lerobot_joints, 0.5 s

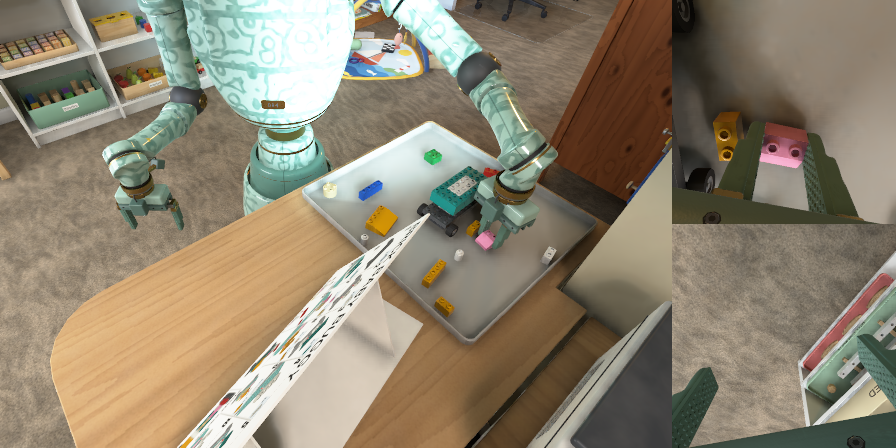R joints 6 -2 11 103 136 124 126, 372 -294 669, 0 0 -100, 0 100 0, 110. L joints 43 49 -24 72 92 -116 -20, 509 488 806, 0 0 -100, 86 50 0, 30. Torso joints 292. Base. Camera 1057 169 1440, -67 0 -74, -2 100 1
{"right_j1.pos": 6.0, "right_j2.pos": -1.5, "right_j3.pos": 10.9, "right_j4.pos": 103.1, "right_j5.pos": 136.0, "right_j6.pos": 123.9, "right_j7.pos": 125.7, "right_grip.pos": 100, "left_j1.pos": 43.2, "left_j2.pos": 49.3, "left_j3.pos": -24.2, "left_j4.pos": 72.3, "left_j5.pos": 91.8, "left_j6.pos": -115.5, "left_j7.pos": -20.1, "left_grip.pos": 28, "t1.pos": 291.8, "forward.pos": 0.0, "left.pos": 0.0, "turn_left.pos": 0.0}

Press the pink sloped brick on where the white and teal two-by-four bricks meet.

{"right_j1.pos": 6.0, "right_j2.pos": -1.5, "right_j3.pos": 10.9, "right_j4.pos": 103.0, "right_j5.pos": 136.0, "right_j6.pos": 123.9, "right_j7.pos": 125.7, "right_grip.pos": 100, "left_j1.pos": 43.1, "left_j2.pos": 61.1, "left_j3.pos": -26.7, "left_j4.pos": 94.0, "left_j5.pos": 110.5, "left_j6.pos": -125.6, "left_j7.pos": 7.7, "left_grip.pos": 17, "t1.pos": 291.9, "forward.pos": 0.0, "left.pos": 0.0, "turn_left.pos": 0.0}
